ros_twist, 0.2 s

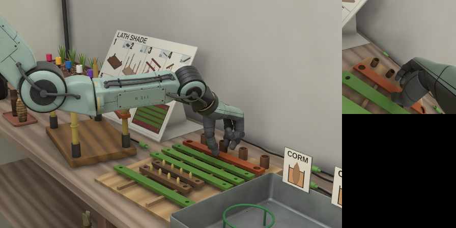R 764 -173 51, 12 1 -99, 99 10 12, 35, tips 20 29 148, 31 83 150, 8 83 150, -13 49 80. Base. Camera -102 -1101 585, 56 76 -33, 80 -60 -1

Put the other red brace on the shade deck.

twist: {linear: {x: 0.017, y: 0.003, z: -0.050}, angular: {x: 0.00, y: 0.00, z: 0.00}}
gripper: {position: 0.035}
thumb: {thumb_x: 0.000, thumb_y: 0.000, thumb_z: 0.000}
index: {index_x: 0.000, index_y: 0.000, index_z: 0.000}
middle: {middle_x: 0.000, middle_y: 0.000, middle_z: 0.000}
ring: {ring_x: 0.000, ring_y: 0.000, ring_z: 0.000}
cmd_vel: {linear: {x: 0.000, y: 0.000}, angular: {z: 0.00}}
